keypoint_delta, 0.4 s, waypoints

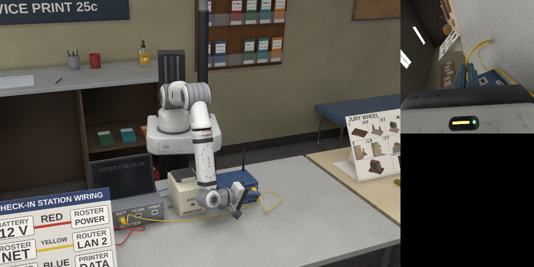R 222 838 1336, 85 23 48, -30 95 8, 5. Base. Camera 920, 0 40 92, 100 -1 0

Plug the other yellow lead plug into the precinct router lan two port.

R508523503496503504500494503 B500500500
